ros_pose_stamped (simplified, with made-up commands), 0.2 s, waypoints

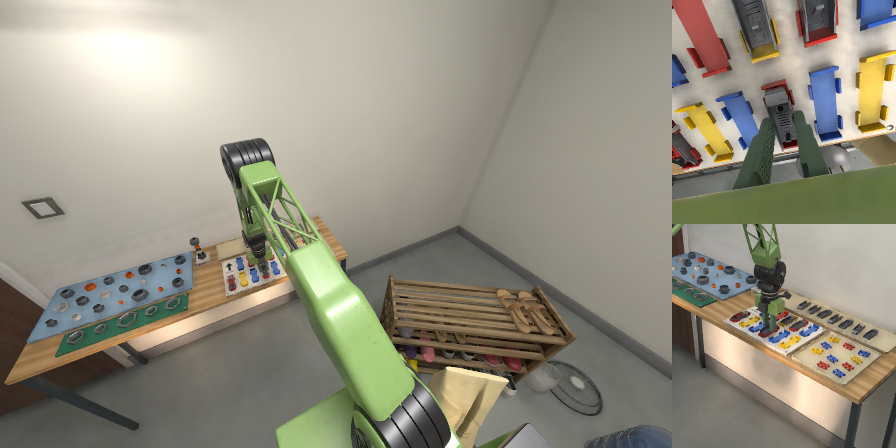R 883 135 26, 0 0 -100, -1 -100 0, 25. Base. Camera 17 156 930, 71 -36 -61, -45 -89 0
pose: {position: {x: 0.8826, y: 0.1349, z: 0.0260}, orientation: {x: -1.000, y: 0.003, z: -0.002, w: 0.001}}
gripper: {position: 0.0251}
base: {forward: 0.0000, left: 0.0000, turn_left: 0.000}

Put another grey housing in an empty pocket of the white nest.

pose: {position: {x: 0.8822, y: 0.1340, z: 0.0180}, orientation: {x: -1.000, y: 0.002, z: -0.002, w: 0.001}}
gripper: {position: 0.0211}
